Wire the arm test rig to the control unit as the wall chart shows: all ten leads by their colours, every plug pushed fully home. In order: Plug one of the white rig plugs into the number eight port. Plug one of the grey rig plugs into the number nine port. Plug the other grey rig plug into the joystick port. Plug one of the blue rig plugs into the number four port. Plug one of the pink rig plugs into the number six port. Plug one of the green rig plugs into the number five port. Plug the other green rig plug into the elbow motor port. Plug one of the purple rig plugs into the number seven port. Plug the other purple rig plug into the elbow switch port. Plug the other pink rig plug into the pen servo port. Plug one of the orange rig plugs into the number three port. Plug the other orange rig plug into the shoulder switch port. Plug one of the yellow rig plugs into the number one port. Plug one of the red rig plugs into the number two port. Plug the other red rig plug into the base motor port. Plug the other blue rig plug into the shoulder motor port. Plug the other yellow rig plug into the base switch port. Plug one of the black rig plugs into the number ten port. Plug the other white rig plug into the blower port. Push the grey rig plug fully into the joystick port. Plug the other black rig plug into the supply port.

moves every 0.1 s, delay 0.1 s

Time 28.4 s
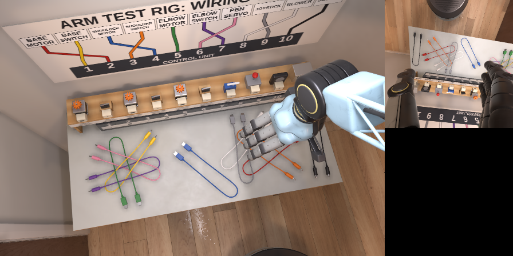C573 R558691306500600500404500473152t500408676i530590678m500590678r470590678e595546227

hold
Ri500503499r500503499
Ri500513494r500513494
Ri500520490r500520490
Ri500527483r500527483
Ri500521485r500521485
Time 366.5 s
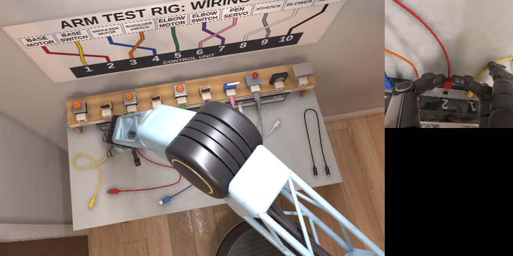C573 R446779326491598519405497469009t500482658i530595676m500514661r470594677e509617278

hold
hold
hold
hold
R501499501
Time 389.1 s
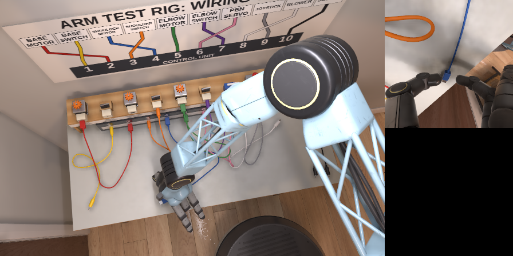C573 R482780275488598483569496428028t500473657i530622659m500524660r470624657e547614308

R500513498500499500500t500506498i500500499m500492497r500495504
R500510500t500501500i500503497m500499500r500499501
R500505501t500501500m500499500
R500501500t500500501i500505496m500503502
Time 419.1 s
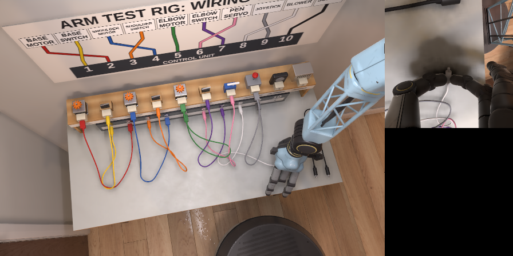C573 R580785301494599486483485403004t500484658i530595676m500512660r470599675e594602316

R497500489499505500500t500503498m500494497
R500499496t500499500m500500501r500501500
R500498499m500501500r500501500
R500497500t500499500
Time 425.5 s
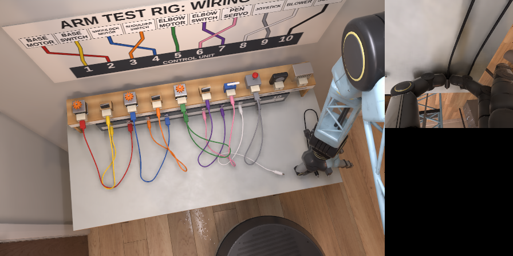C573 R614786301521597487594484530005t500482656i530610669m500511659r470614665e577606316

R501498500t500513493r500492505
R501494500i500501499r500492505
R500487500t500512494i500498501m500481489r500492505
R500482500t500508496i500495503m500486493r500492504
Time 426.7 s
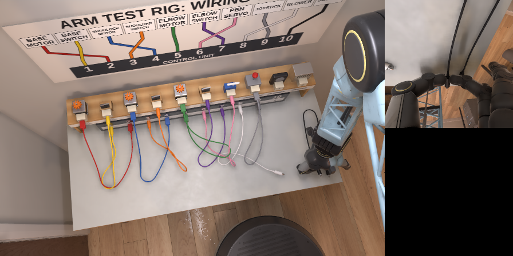C573 R614780302521597487594484529005t500483658i530598675m500511660r470594677e575601313

R494479517501520501500t500507496i500498501m500490495
R492476521501527501500t500508495i500498500m500488493r500500499
R492477524501532502500t500510494m500486491
R493480524501535502500t500511493m500484490
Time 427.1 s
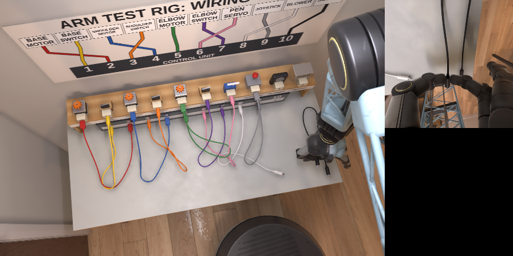C573 R611771310513598482599486495005t500483657i530594676m500511660r470594677e566596308

R494484523501537501500t500512492m500482488r500501500
R494487521501537500500t500513491m500480487
R494489520501537500500
R495490520502537500500t500515491m500478486
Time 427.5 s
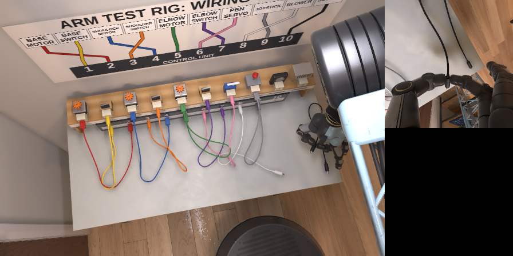C573 R608764319501598480581487443005t500483657i530594676m500511660r470595676e559595305

R495490519502537500500
R494491518501537500500
R494494517501537500500
R495498515501537500500
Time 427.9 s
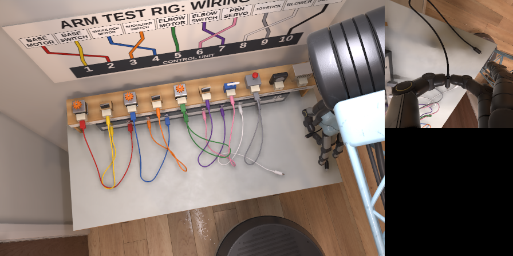C573 R605760328491598484537489408005t500483658i530594676m500511660r470595676e557595305

R495500514501538500500
R495502513501538500500
R494503512500537500500
R494504512500537500500
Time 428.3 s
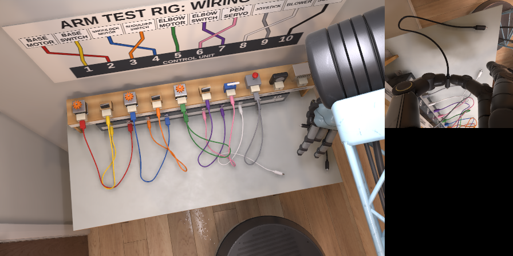C573 R603760334484598493480490403005t500483658i530594676m500511661r470595676e557597305

R493505512501537500500
R491507512501537500500
R487511513500537500500
R483516513500536500500
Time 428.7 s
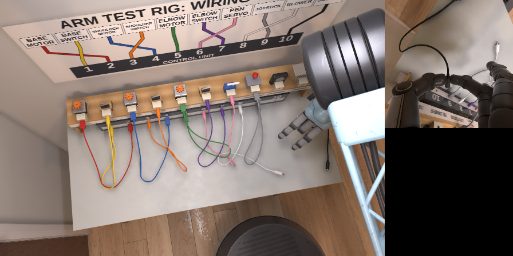C573 R599763340482598502430489429005t500483658i530594676m500511661r470595676e556598306

R478522513500532499500
R474525513500527499500
R473524513500517500500
R476521513501508500500
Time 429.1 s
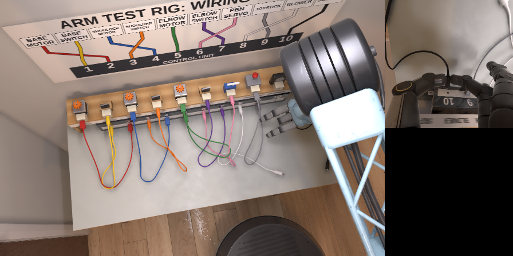C573 R589773346485599509406489467005t500483658i530594676m500511661r470595676e551604306

R486517513501503500500
R493511513
R498505508500500500500
R499501502t500512492i500499501m500483490r500499500
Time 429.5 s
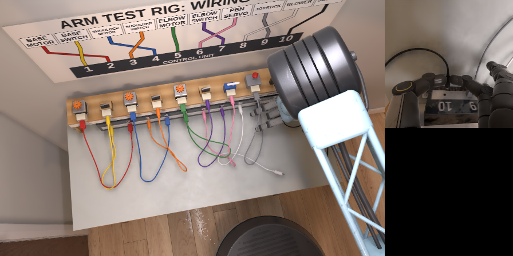C573 R583779351486599510405489471005t500483658i530594676m500511661r470595676e548611307

Rt500508495i500497502m500488494r500497501
R500500500i500498501m500490495r500498501
Ri500500501r500500501
Ri500502499r500501500
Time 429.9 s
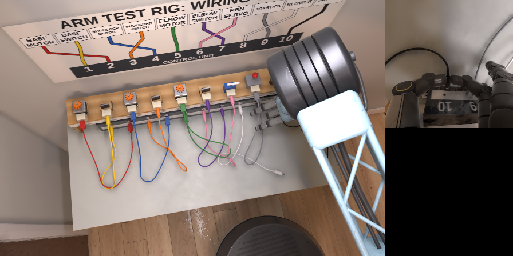C573 R583779352486599510405489471005t500483658i530592677m500511661r470593677e548612307

R500499500
hold
R500500502
R500500504
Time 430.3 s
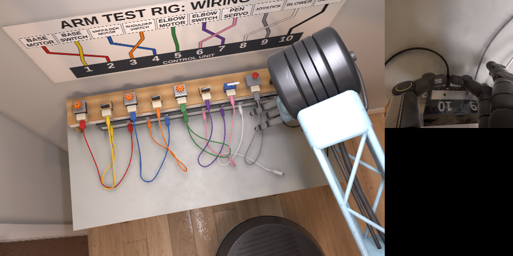C573 R583779352486599510405489471005t500483657i530594676m500511661r470594677e548612307

R501500505501500500500
R501500505
R500500505
R500500505
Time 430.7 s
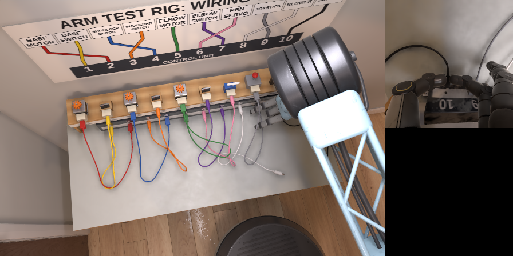C573 R583779354486598511405490471005t500483657i530594676m500511661r470594677e548612308

R501500505
R501500505
R500500505501499500500
R500500505
